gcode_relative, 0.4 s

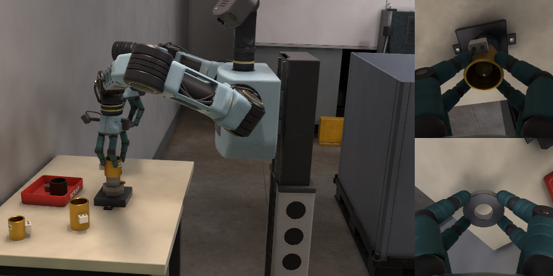R 408 -113 1033, 0 0 -100, 68 73 0, 29, tips 19 -23 131, 19 23 130, -19 25 130, -19 -25 130. L 419 89 975, 0 0 -100, -27 -96 0, 25, tips 20 20 130, 19 -21 130, -19 -23 130, -19 22 131. Base. Camera 178 1471 1450, -2 -96 -28, -100 1 3

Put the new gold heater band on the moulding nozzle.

T1 G91 G1 X0.0 Y0.0 Z0.0 A0.0 B0.0 C0.0 S14.2
T2 G91 G1 X0.2 Y-0.2 Z-9.5 A0.0 B0.0 C0.0 S10.0
